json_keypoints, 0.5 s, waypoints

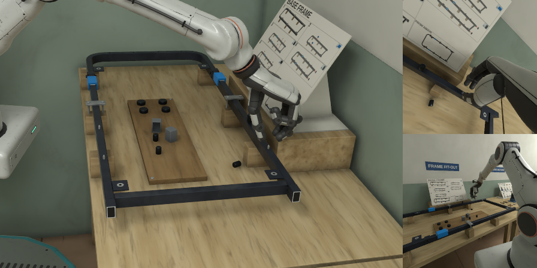R 838 -51 137, 4 0 -100, 97 26 4, 21, tips 21 44 177, 34 86 178, 9 86 178, -14 57 94, -30 56 84. Base. Camera 671 -1317 764, 0 89 -45, 100 3 6
{"arm": {"points": [833.6, -51.4, 256.8, 818.7, -56.6, 136.1, 858.1, -46.1, 137.7], "thumb": [21.0, 44.1, 177.4], "index": [33.9, 86.1, 178.0], "middle": [8.8, 86.2, 177.7], "ring": [-14.0, 57.0, 93.5], "little": [-30.2, 55.6, 84.5]}, "base": [0.0, 0.0, 0.000]}

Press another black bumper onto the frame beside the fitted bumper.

{"arm": {"points": [827.6, -53.2, 235.1, 813.6, -57.9, 114.5, 850.3, -48.0, 115.9], "thumb": [21.2, 46.9, 176.7], "index": [34.0, 86.2, 178.1], "ring": [-14.1, 56.9, 93.4], "little": [-30.2, 55.7, 84.3]}, "base": [0.1, 0.0, 0.000]}
